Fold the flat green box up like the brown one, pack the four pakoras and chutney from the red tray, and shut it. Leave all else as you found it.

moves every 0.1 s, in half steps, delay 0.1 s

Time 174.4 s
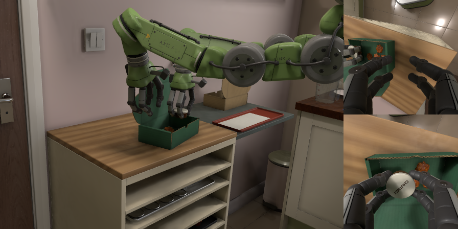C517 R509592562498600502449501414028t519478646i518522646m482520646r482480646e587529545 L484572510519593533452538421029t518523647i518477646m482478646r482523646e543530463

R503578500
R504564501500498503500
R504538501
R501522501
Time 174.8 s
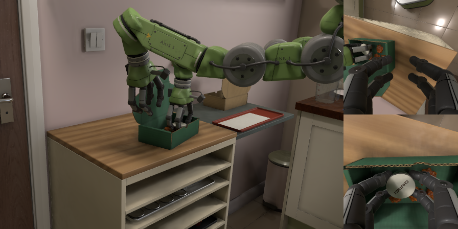C517 R509605561497600502450500413028t519478646i518522646m482520646r482480646e586533544 L484572510519593533452538421029t518523647i518477646m482478646r482523646e543530463

R504520501t500506498i500491497m500491497r500509497
R503510500t500502499i500497499m500497499r500503499
Rt500499500i500501500m500501500r500499500
Rt500499500i500501500m500501500r500499500
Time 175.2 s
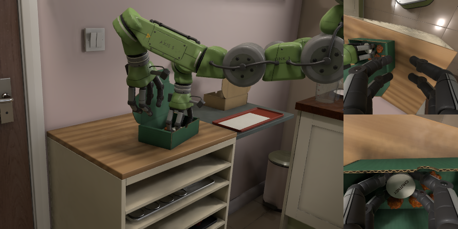C517 R509609562497600502450500413029t519477646i518523646m482521646r482479646e586535544 L484572510519593533452538421029t518523647i518477646m482478646r482523646e543530463

R503498500t500498500i500502500m500502500r500498500
Rt500498500i500502500m500502500r500498500
Rt500496500i500504500m500504500r500496500
hold
Rm500503500r500496500
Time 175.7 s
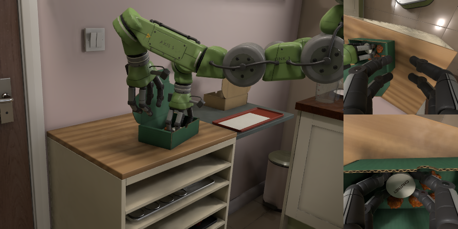C517 R509609562497600502450500413035t519474646i518526646m482524647r482476646e586535544 L484572510519593533452538421029t518523647i518477646m482478646r482523646e543530463

Rm500503500
Ri500501500r500498500
Rt500499500m500502500
Rr500499500
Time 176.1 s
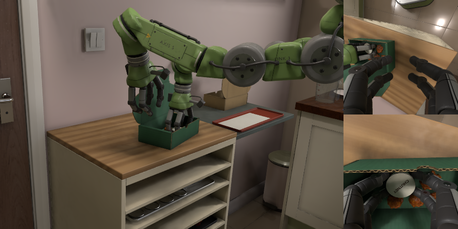C517 R509609562497600502450500413040t519472646i518528646m482528647r482472646e586535544 L484572510519593533452538421029t518523647i518477646m482478646r482523646e543530463

hold
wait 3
R504498501
hold
hold
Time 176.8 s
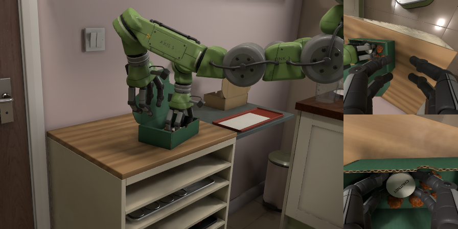C517 R509609562497600502450500413041t519471646i518528646m482529647r482472646e586535544 L484572510519593533452538421029t518523647i518477646m482478646r482523646e543530463

hold
R503480500 L506506520496500502500
R503456500 L509514539494500503500
R503424500 L510518548493500504500t500495498i500507498m500506498r500494498
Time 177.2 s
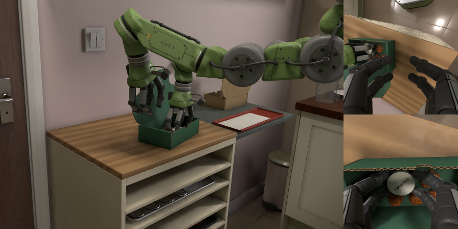C517 R509606562497600502450500413041t519471646i518528646m482529647r482472646e586534544 L484574513519593531452536420029t518523647i518477646m482478646r482523646e543530464

R504402501500500500500t500499500m500499500 L511520546493498504500t500498500i500502500m500502500r500498500
R500392500504500507500t500503500i500495499m500494499r500505499 L512520542496498504500t500496499i500505499m500505499r500495499
R497396500509500514500t500501500i500499500m500499500r500501500 L514524538496500504500t500492497i500512496m500512496r500488496
R490400502510500518500t500502500i500497500m500496499r500504500 L514524532494500506500t500499500i500502500m500502500r500498500
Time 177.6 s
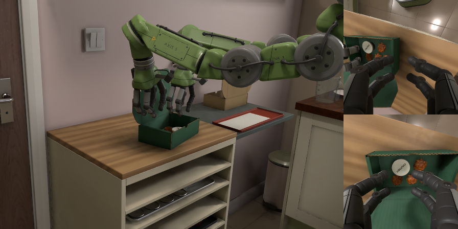C517 R508585562492600505450500414038t519472646i518527646m482526646r482473646e588529544 L486579522516595527452531418022t518519646i518481646m482481646r482519646e544532470

R482404505512500520500t500505499i500492498m500492498r500508498 L515524528493498504500t500502502i500497502m500496502r500503502
R473408505512500520500t500501500i500499500m500498500r500501500 L516526526492498506500m500493503
R466414507510500518500t500504500i500494499m500494499r500505499 L516526526490500507500
R459416511512500520500t500498501i500504501m500505501r500496501 L516530524487500507500t500501500i500498500
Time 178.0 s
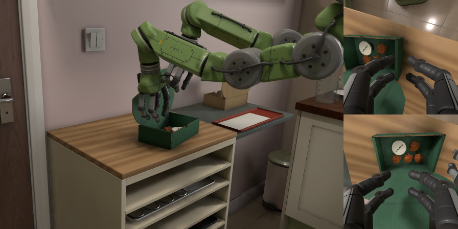C517 R503565563478597513450500414031t519475646i518522645m482522645r482478645e591525542 L489585528512597521451524416022t518519647i518482647m482481646r482519647e546534474

R459426511510500518500i500503501 L515530522486500509500m500499500
R476456505506500511500m500505501r500496501 L515532519486500509500
R494484500503500506500i500502501 L512530517487500507500
L509518508
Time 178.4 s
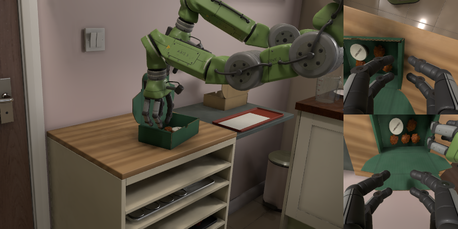C517 R496552565468593519450500414035t519474646i518525646m482525646r482475646e587521542 L491592533507599511450513414024t518520647i518480647m482480647r482519647e549536479

L506504503
hold
hold
hold
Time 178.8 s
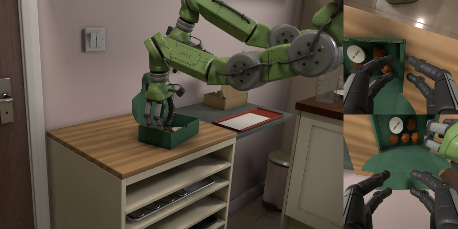C517 R496552565467593519450500414036t519474646i518526647m482526646r482474646e588521542 L492593534505599509450511414024t518520647i518480646m482480647r482519647e549537480

hold
R479494513 L504514498t500499500i500501500m500501500
R458494524 L506530497t500498500i500502500m500502500r500499500
R465514519 L503536497t500495499i500507498m500507498r500492498
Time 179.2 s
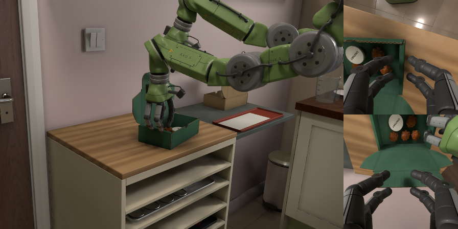C517 R492551567467593519450500414036t519474646i518526647m482526646r482474646e586520542 L493596534506599509450511414023t518520647i518481646m482480647r482519647e549537480

R485536510 L503532497t500499500i500501500m500501500r500499500
R497528503 L506518497
Lm500498501
hold
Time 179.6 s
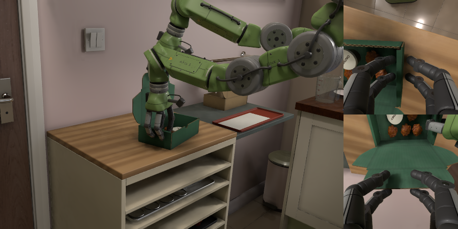C517 R488557569468593519450500414036t519474646i518526647m482526646r482474646e582520544 L493602533506599509450511414019t518518646i518483646m482483646r482517646e550539479

Lt500497500i500502500m500502500r500497500
Lt500495500i500504500m500505500r500495500
L500500500t500495500r500495500
Lt500495500i500504500m500505500r500495500
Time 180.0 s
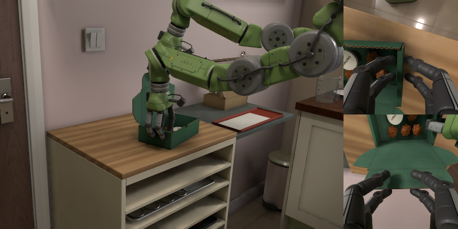C517 R489556569467593519450500414036t519474646i518526647m482526646r482474646e582520544 L493601533505599509450511414014t518514647i518485646m482485647r482515647e550540479

Lt500495500i500504500m500505500r500495500
Lt500495500i500504500m500505500r500495500
Lt500500499i500505500m500500499r500497500
Lt500489495i500516493m500517492r500483492
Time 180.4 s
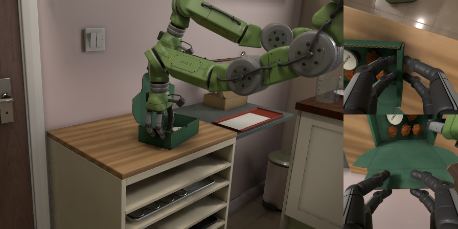C517 R489556569467593519450500414036t519474646i518526647m482526646r482474646e582520544 L493601533505599509450511414007t518511647i518487647m482488647r482511647e550539479

Lt500477487i500531481m500533480r500468480
Lt500469480i500541469m500542470r500458468
Li500540471
Lt500471482r500460471
Lt500472482
Li500540471
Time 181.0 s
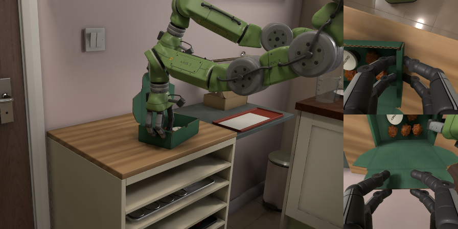C517 R489556569467593519450500414036t519474646i518526647m482526646r482474646e582520544 L493602533505599509450511414003t518508645i518490646m482490646r482509646e550540479

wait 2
R501530501504500507500
R499556501507500515500
R503544500512498522500
R506514497516498526500
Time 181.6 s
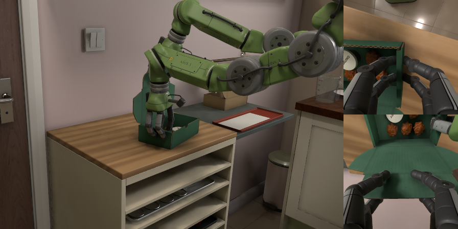C517 R488563570463590522450500414036t519474646i518526647m482526646r482474646e585525543 L493602533506599509450511414003t518508645i518490646m482490646r482509646e550540479

R510506496516500529500
R510506496516500529500
R508508497516500529500i500501500
R508508497518502531500
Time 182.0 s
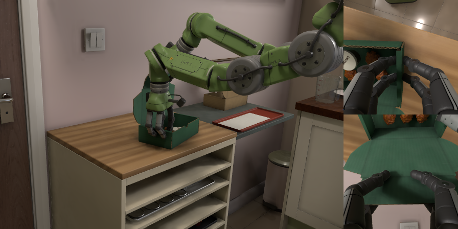C517 R489563569445578531451500413035t519474646i518526646m482526646r482474646e597536539 L493602533506599509450511414003t518508645i518490646m482490646r482509646e550539479

R508508497518502531500
R508508497518500531500
R507508498519500532500i500501501m500500501r500499501
R507508498519502535500
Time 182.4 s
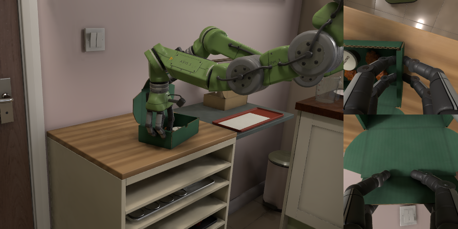C517 R490564569430560540450500413036t519474646i518526646m482526646r482474646e608545536 L493602533506599509450511414003t518508645i518490646m482490646r482509646e550539479

R506510500519502535500
R506510500521500536500
R504512498521500536500
R503512500519502535500m500499499
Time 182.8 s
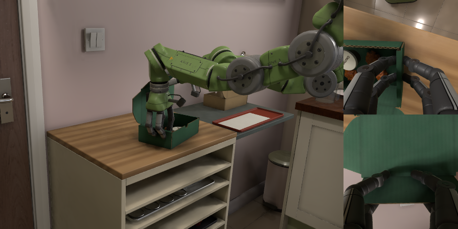C517 R490564568419535547450500413036t519474646i518526646m482527647r482473647e618552535 L493602533506599509450511414003t518508645i518490646m482490646r482509646e550539480

R501512501519502532500r500500499
R500514503519500529500
R497516503518500528500i500501501r500500499
R496518504515502528500i500501502
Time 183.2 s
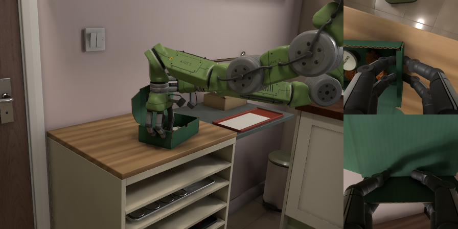C517 R490565569414508550450500413036t519474646i518526646m482526647r482474647e622559534 L493602533506599509450511414003t518508645i518490646m482490646r482509646e550539480

R494518506515502528500
R496518504516500526500
R496518504515500522500
R496518502510500518500
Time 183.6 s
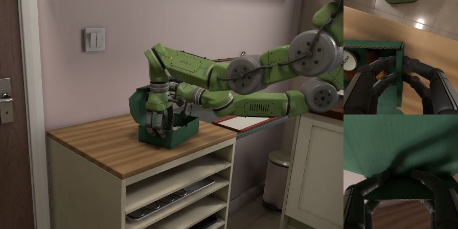C517 R489568570414486550450500414036t519474646i518526647m482526646r482474646e619563535 L493601533506599509450511414003t518508645i518489646m482490646r482509646e550539480

R496520502507500515500i500501500 Lt500473483i500541470
R499520501509500514500
R499516501509500514500r500499501
R504510498506500511500
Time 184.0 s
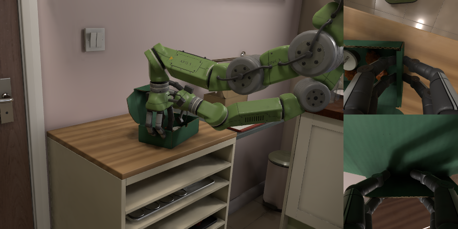C517 R488570570417472548450500413036t519474646i518526647m482526646r482474646e613563535 L493601533506599509450511414003t518508645i518490646m482490646r482509646e550539480

R524484487498502496500
R549458475491502483500
R571446463485500475500m500501500
R581452456484500471500i500500499
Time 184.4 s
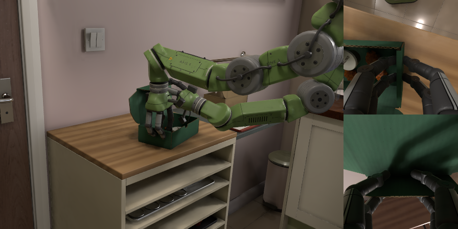C517 R492567567417475549449500414037t519474646i518527647m482526646r482473647e620564534 L493602533506599509450511414003t519508645i518490646m482490646r482509646e550539479

R579464454484500471500r500501499
R568476460484500471500
R539490476491500480500
R511500491
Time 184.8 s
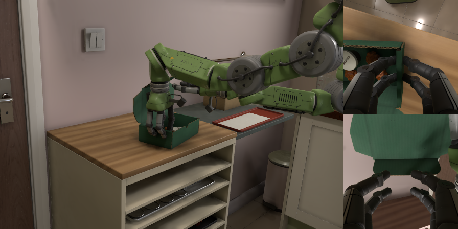C517 R509560558413500550450499413036t519474646i518526646m482526646r482474646e640563534 L493601533505599509450511414003t519508645i518490646m482490646r482509646e550539479

hold
R500500500500500500500
hold
hold
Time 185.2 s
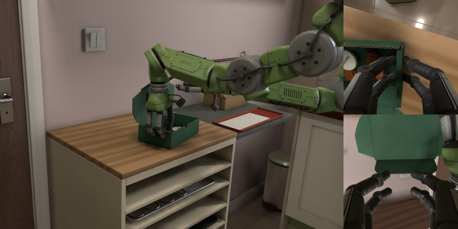C517 R510560557413503550450500413036t519474646i518526646m482526646r482474646e641562534 L493602533506599509450511414003t519508645i518490646m482490646r482509646e550539479

hold
hold
R509506522501488490500 Lt500486493i500524487m500523488r500478488
R518508542502476480500 Lt500501500i500501500m500501500r500499500
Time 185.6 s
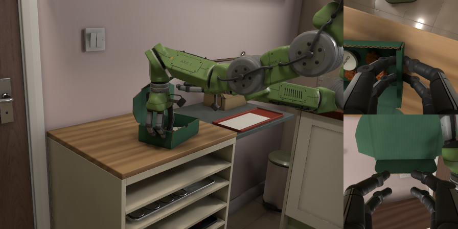C517 R510560557413503550450500413036t519474646i518526646m482526646r482474646e642562534 L493601533505599509450511414003t519508645i518490646m482490646r482509646e550539479

R521504545501474482500t500504499i500494499m500494499r500506499 Li500499500m500499500r500501500
R519502538501478484500t500501500i500499500m500499500r500500501e517474485 Lt500501500i500498500m500499500r500501500
R515502536502480486500e505476486 L501490499t500501499m500499499r500501499e499500501
R509500534502480486500r500498501e494476489 L501472499t500502499i500498499m500498499r500501499e496504502
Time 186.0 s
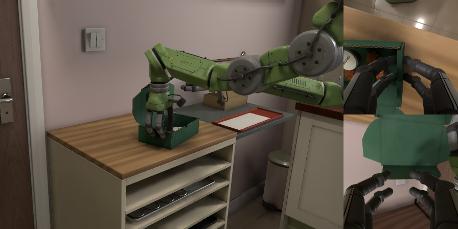C517 R514562566407515534466506406032t519476646i518524646m482524646r482477646e648557532 L493601533505599509450511414008t519511646i518487647m482488646r482511646e550539479

R508504532502482486500r500499500 L501456499t500506500i500495500m500495500r500506500
R508502532501478484500 L501448499503504503500m500495500
R507502534501474482500 L501454496509516505500t500504501r500505501
R505500535502470480500 L500462494514526508500
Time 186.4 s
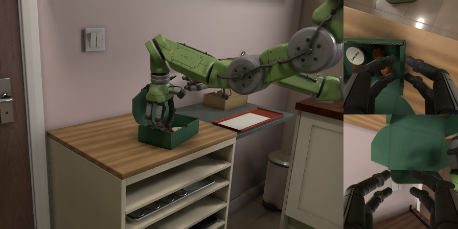C517 R515564573406526521481510402034t519475646i518525646m482525646r482475647e646554530 L493593534504599510449511415016t519516646i518483646m482484646r482516646e550539479

R504504537502470480500 L497468492516530510500t500501500
R501504537502470480500t500501500i500499500m500498500r500503499 L494472489517530511500t500502500i500498500m500498500r500502500
R498504534502470477500t500505499i500493498m500492498r500509498 L493474487517530511500m500499501
R497504530502472477500t500501500i500499500m500498500r500502500 L491476486516530510500t500502501m500498501r500502500
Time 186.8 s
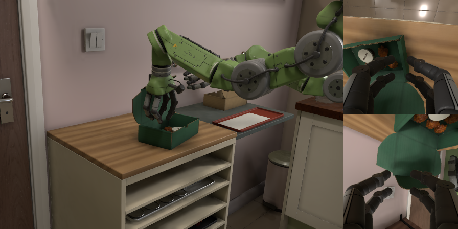C517 R516565582409541498508513401033t519475646i518525646m482524646r482476646e632554538 L492585532500597523429516431021t519518646i518481646m482481646r482518647e553542473

R494504530502472477500m500501501r500498501 L488476486516530510500
R491506530502472477500m500503501r500496501 L487480485517530511500t500501500i500499500m500499500r500501500
R488504530502472477500 L484482485517530511500
R488504530502472477500 L484482485516530510500t500501500i500499500r500501500
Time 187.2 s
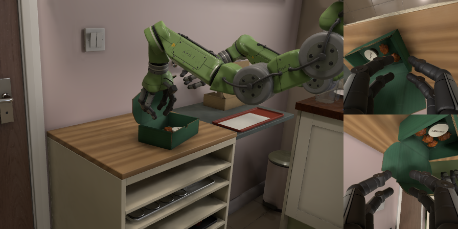C517 R515566588417553482528512405031t519476646i518524646m482523647r482477647e622550548 L489581530499594534416518449024t519520647i518480646m482480647r482520647e553543470

R484504529502472477500 L483482483517530511500
R481506529502472480500 L481484485517530511500
R478504529502472480500 L481486488519530509500
R477504527504472479500t500501500i500499500m500498500r500502500 L480486489519530509500t500501500i500499500m500498500r500501500
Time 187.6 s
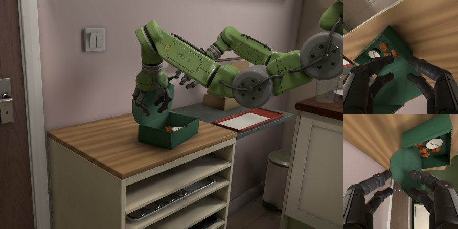C517 R511568594432566467549507413031t519476646i518524646m482524647r482476647e608542562 L485578527501589545405516472025t519521647i518479647m482480647r482521647e550544466

R472504526504472479500t500505499i500493498m500492498r500508498 L480486489516530510500
R476502519504478482500t500501500i500499500m500498500r500502500 L480484492514530511500t500502500i500498500r500502500
R487498507501488490500m500501500r500499500 L479486496517530511500t500501500
Rm500504501 L480484498517530511500t500501500m500499500
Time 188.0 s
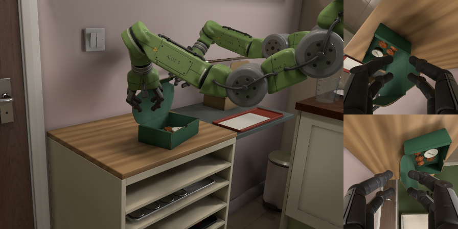C517 R506570600451575456566499425025t519479646i518520645m482519646r482481646e594529575 L480574526507583555401511496027t519522647i518478647m482478647r482522647e546542464

L482482499517530511500
L475482509516526510500
L457484525
L451486531
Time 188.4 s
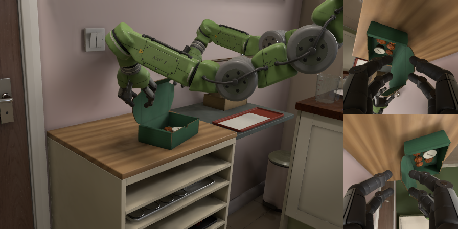C517 R506570600453576455567498426029t519478646i518522646m482523646r482477646e592527575 L475571527514576563402502519029t519523647i518477647m482477647r482523647e538538464

L472492520
hold
R504496498 L506498497499500501500
hold
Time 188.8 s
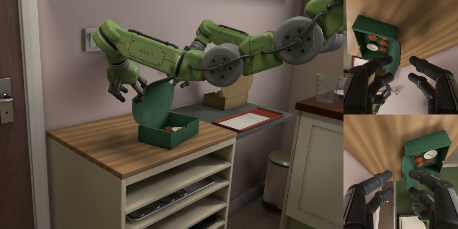C517 R505570600453576455567498426029t519478646i518522646m482523646r482477646e592527575 L468570532515576564402502520029t519523647i518477647m482477647r482523647e532532466

hold
L501500499
L500500500
R500500497
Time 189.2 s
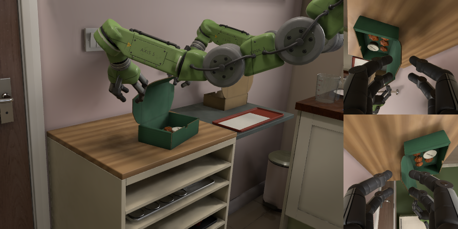C517 R506570600452576455567498426029t519478646i518522646m482523646r482477646e592527576 L468569532515576563402502521029t519523647i518477647m482477647r482523647e532532467

hold
hold
hold
hold
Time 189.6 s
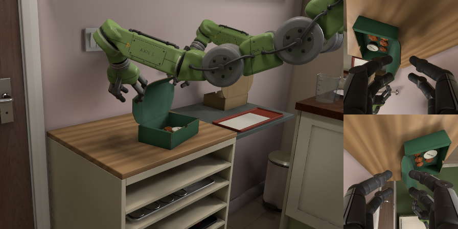C517 R505570600453576455567498426029t519478646i518522646m482523646r482477646e592527575 L468570532515576563402502521029t519523647i518477647m482477647r482523647e532532467

R492522479501500501500 L512522517501500501500
R482544464503500503500 L519544532503500503500t500499500i500501500m500501500r500499500
R485544464504502504500t500504499i500495499m500494499r500506499 L521544531503500506500
R492528473503502506500t500501500i500499500m500498500r500502500 L516528521t500497500i500503500m500503500r500497500
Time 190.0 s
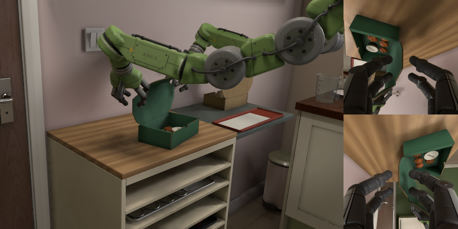C517 R503575596452576455567499426029t519478646i518522646m482523647r482477646e592530573 L470575536514576564402501521029t519523647i518477647m482477647r482523647e534534468

R500514483t500501500 L512514511t500497499i500504499m500505499r500495499
R504502493t500505499i500493498m500492498r500508498 L507502501501500501500t500491497i500513496m500513496r500487496
R507498496t500501501i500499501m500499501r500501501 L506498497t500496500i500504500m500504500r500496500
R508498494t500506501i500495501m500496501r500504501 L504498496t500497501i500503501m500503501r500497501
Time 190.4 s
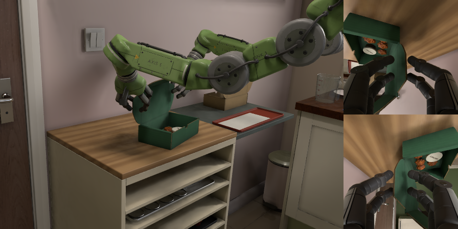C517 R502579593450575457567502425020t519481646i518518645m482517646r482483646e594534570 L472579539513575565402498521015t519516645i518485645m482485645r482515645e536537468

R508498494t500503501m500497501r500502501 L504498496t500504502i500500502m500501502r500499502
R508498494t499500500i500496500m500495500r500505500 L507498496i500503501m500504501r500496501
Ri500495500m500495500r500505500 Lt500498499i500502499m500503499r500497499
Rt500506498i500494498m500494498r500506498 Lt500489497i500510496m500510496r500490496
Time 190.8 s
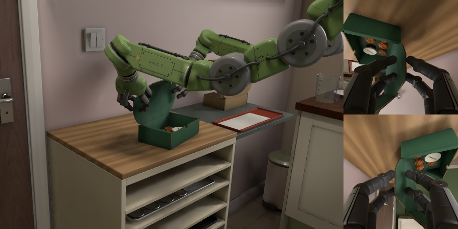C517 R503579592450575457567502425016t519483647i518515647m482514647r482485647e595535569 L473579538512575565402498521016t519518647i518486647m482486647r482513647e537537468

R503498497t500514495i500485493m500485493r500514493 Lt500497500i500502500m500501500r500499500
Rt500520492i500479489m500479488r500521489 Lt500502501i500502501m500498501r500497501
Rt500521490i500475485m500472483r500525485 Li500500502r500504502
Rt500516492i500481489r500522487 Li500503501
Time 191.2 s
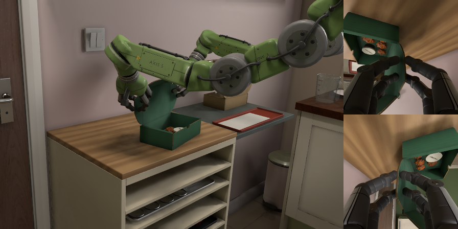C517 R504579591450575457567502426000t518490644i518505642m482509645r482494643e595535569 L473579538513575565402498521008t519514646i518490646m482489646r482509646e537537468

Ri500481489m500473484 Lt500501500i500504500
Li500505500
Lt500492497i500509496m500510496r500489496
R501498499500500500500 Lt500483493i500519489m500522490r500477489
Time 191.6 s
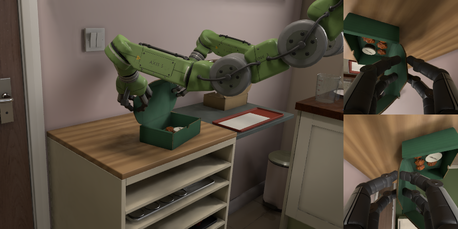C517 R504579591450575457567502426000t518491644i518504642m482508644r482495643e595535569 L473579538513575565402498521007t519517647i518494646m482487647r482512647e537537468

Lt500500501i500500501m500504500r500496500
Lt500497499i500505498m500505498r500495498
Lt500489495i500517491m500516492r500483491
Lt500479489i500528482m500527483r500472482
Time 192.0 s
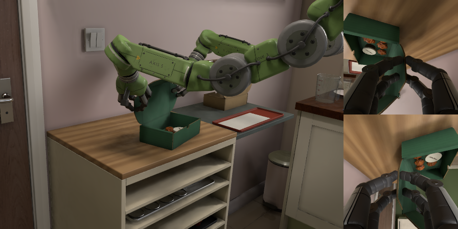C517 R504579591450575457567502426000t518491644i518504642m482508644r482495643e595535569 L473579538513575565402498521000t519514646i518497645m482492646r482507646e537537468

Li500527482m500527483r500472482
Lm500526484
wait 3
R503496500i500480488m500474485
R504496498
R504496498
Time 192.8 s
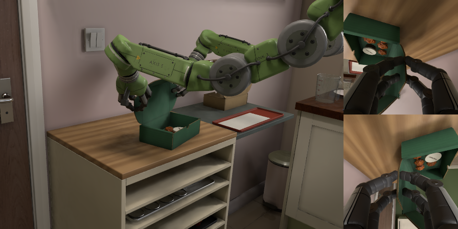C517 R504579591450575457567502426000t518491644i518504642m482508644r482495643e595535569 L473579538513575565402498521000t518512645i518499644m482493644r482506645e537537468

hold
hold
R507498496500514500500 L508498497500484500500
R510498490500530500500 L514498497500470500500
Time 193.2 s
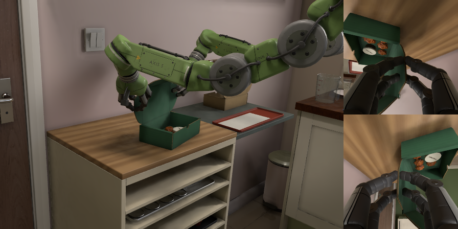C517 R504579591449575459564502423000t518491644i518504642m482508644r482495643e596536568 L473579538510575565401498517000t518512645i518499644m482493644r482506645e539539468

R514498486499536501500 L518498495501466499500
R512496484499536501500 L520496497503466500500
R510498484499534501500 L518498498503464500500
R505500486499534501500 L516500501501464499500
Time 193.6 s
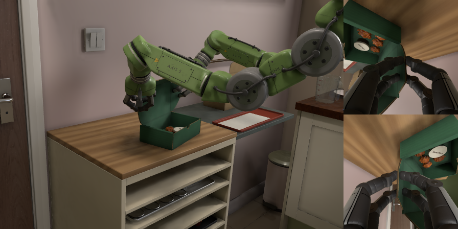C517 R506579589439575474541502409000t518491644i518504642m482508644r482495643e605543559 L476579537492575566400498490000t518512645i518499644m482493644r482506645e550547465

R502502486497536500500 L514500505501464499500
R502500486499536501500 L513500507501466501500i500525484m500525485
R504498484499536501500m500475486r500522487 L514500505501466501500
R504498484499534501500 L514498505503464500500
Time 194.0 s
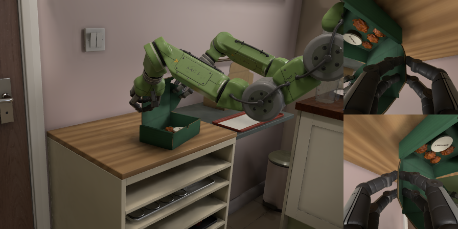C517 R506579588435575489519502402000t519491644i518504642m482508644r482495643e610546553 L478579538477575562405498468000t518512645i518499644m482493644r482506645e557551464

R501498484499534501500 L513498507503464500500
R500500486499536501500 L512500508503466500500
R500500486499536501500 L512500508503466500500
R498500484499534501500 L512500508503466500500
